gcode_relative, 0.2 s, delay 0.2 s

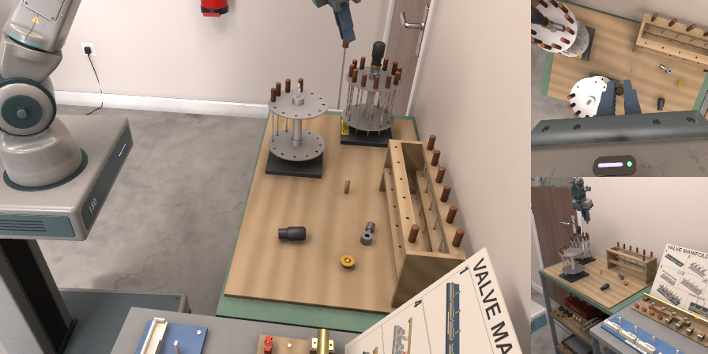R 672 131 376, 33 9 -94, 26 -97 0, 11. Camera 554 -733 691, -4 79 -61, 100 5 0

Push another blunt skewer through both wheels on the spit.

G91 G1 X-15.8 Y42.3 Z1.0 A0.0 B0.0 C0.0 S0.0
